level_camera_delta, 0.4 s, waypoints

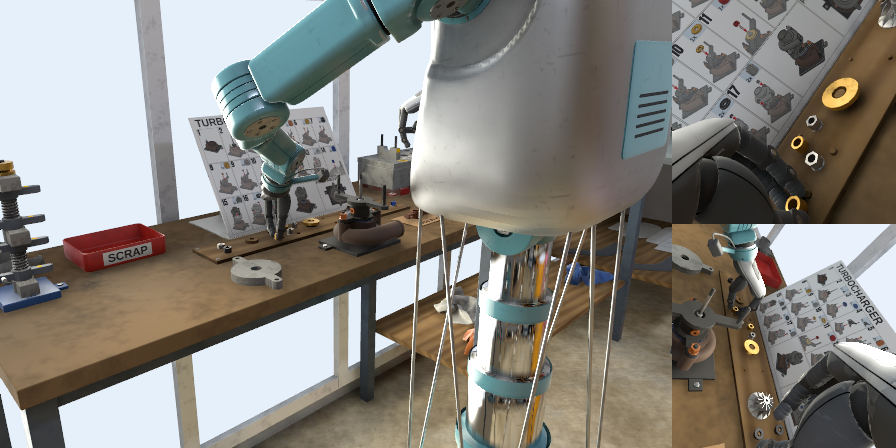R 191 204 1321, 0 100 0, -100 0 3, 11, tips 15 29 124, 15 65 125, 6 44 75. L -131 382 1166, 0 100 0, 39 0 -92, 9, tips 15 -34 124, 24 -57 125, 6 -58 125. Base. Camera 406, 0 30 95, 100 0 0

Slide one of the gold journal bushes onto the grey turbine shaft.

R500500500500500500501t500501500i500499500m500500499 L512472500501503500491t501496499i499503499m500500500 B500500500
